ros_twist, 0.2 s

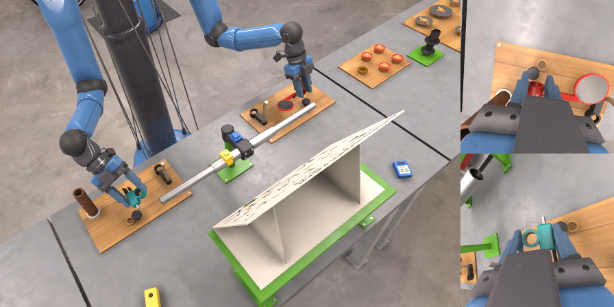R 562 -321 101, 66 28 -69, -7 -90 -44, 58. L 545 378 80, 35 6 -94, 2 -100 -5, 32. Base. Camera 1190 -371 973, -52 33 -79, 60 80 -6

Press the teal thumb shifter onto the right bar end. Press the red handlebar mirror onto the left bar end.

right_twist: {linear: {x: 0.042, y: 0.000, z: 0.021}, angular: {x: 0.47, y: 0.10, z: -0.08}}
right_gripper: {position: 0.048}
left_twist: {linear: {x: 0.049, y: -0.018, z: 0.032}, angular: {x: -0.52, y: -0.31, z: 0.43}}
left_gripper: {position: 0.000}
cmd_vel: {linear: {x: 0.000, y: 0.000}, angular: {z: 0.00}}
